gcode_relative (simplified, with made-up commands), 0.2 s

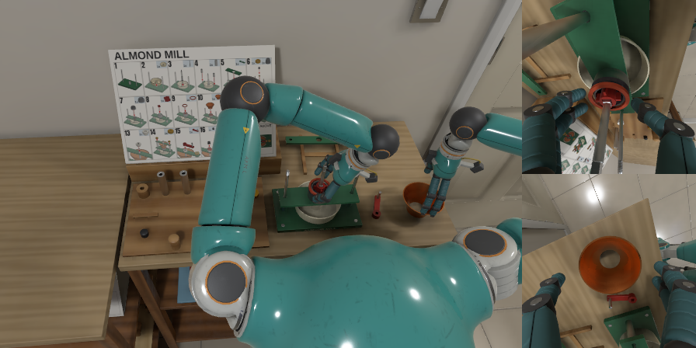R 383 -308 91, 0 1 -100, -94 34 0, 126, tips 0 -73 146, 12 71 146, -12 71 146. L 403 -18 111, 24 38 -89, -93 35 -10, 64, tips 0 41 146, 12 -40 147, -12 -40 147. Base. Camera -191 207 890, 63 -8 -77, -9 -100 2

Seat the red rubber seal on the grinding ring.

T2 G91 G1 X0.2 Y-0.4 Z5.3 A-0.7 B0.1 C1.2 S64.8
